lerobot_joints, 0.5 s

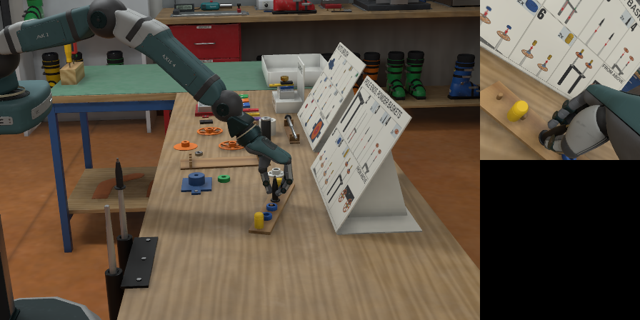R joints 18 67 64 12 0, 762 -209 41, 0 0 -100, 95 -31 0, 9, tips 15 32 125, 25 56 126, 6 55 126. Torso joints 618. Base. Camera 644 -1673 631, 2 94 -33, 100 -3 -2
{"j1.pos": 17.7, "j2.pos": 66.5, "j3.pos": 64.3, "j4.pos": 12.1, "j5.pos": 0.1, "grip.pos": 9, "thumb_x.pos": 14.8, "thumb_y.pos": 31.6, "thumb_z.pos": 125.1, "index_x.pos": 24.5, "index_y.pos": 55.9, "index_z.pos": 125.7, "middle_x.pos": 6.3, "middle_y.pos": 55.2, "middle_z.pos": 126.0, "t1.pos": 617.9, "forward.pos": 0.0, "left.pos": 0.0, "turn_left.pos": 0.0}

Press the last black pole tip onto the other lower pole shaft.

{"j1.pos": 17.7, "j2.pos": 64.8, "j3.pos": 65.2, "j4.pos": 12.9, "j5.pos": 0.1, "grip.pos": 0, "thumb_x.pos": 15.9, "thumb_y.pos": 42.7, "thumb_z.pos": 122.1, "index_x.pos": 23.4, "index_y.pos": 50.8, "index_z.pos": 124.6, "middle_x.pos": 6.4, "middle_y.pos": 51.9, "middle_z.pos": 123.6, "t1.pos": 617.9, "forward.pos": 0.0, "left.pos": 0.0, "turn_left.pos": 0.0}
